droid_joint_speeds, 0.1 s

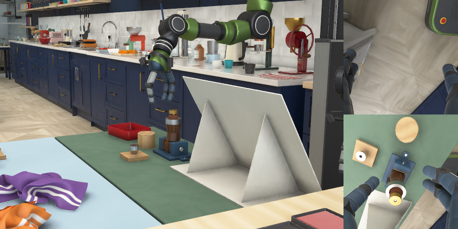R joints 21 11 84 19 -59 149, 577 -378 977, 1 0 -100, -100 -9 -1, 66, tips 0 -42 146, 12 41 146, -12 41 146. L joints 0 19 50 0 -109 0, 477 221 849, 0 0 -100, -100 0 0, 126, tips 0 75 145, 12 -74 147, -12 -74 147. Torso joints 830. Base. Camera 1747 592 1204, -77 -61 -18, -62 79 0

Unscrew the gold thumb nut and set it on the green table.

[-0.34, -0.03, 0.04, -0.47, 0.11, 0.72, 0.47, 0.000, 0.000, 0.000, 0.000, 0.000, 0.000, 0.000, 0.000, 0.000, 0.00, 0.00, 0.00, 0.00, 0.00, 0.00, 0.00, 0.000, 0.000, 0.000, 0.000, 0.000, 0.000, 0.000, 0.000, 0.000, 0.000, 0.000, 0.000, 0.00]
